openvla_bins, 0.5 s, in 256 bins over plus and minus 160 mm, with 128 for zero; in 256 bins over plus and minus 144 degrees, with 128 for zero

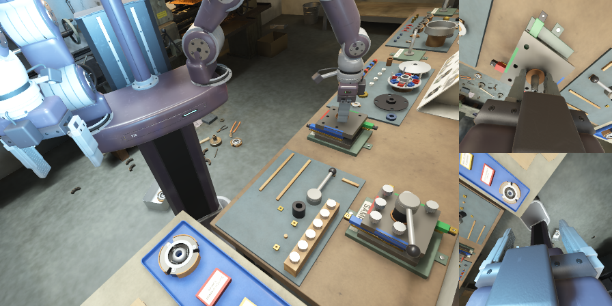R -298 19 478, 16 73 67, -98 20 2, 94. L 361 -125 819, 16 72 67, -32 68 -66, 39. Base. Camera 613, -16 -73 -67

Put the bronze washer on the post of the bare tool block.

128 128 128 128 128 128 255 129 133 132 128 128 128 78 128 128 128
